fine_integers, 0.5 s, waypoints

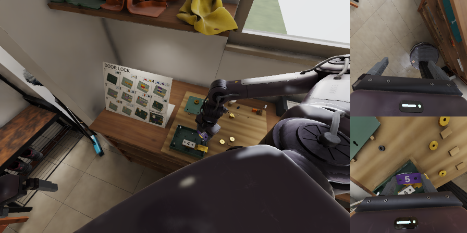R 307 -319 89, 0 0 -100, -99 -11 0, 65. L 333 310 264, 0 0 -100, 0 -100 0, 110. Base. Head -30 56. Camera 115 -37 698, 49 -28 -83, -50 -86 0
30710,-31919,8891,23389,-20937,-3,6490,33267,31024,26449,31414,0,-28,11000,0,0,0,-5270,9687

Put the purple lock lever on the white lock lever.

31510,-23873,7379,28380,-13570,-22,5389,33316,31145,26383,31400,0,-43,11000,-6,0,2,-5252,9689
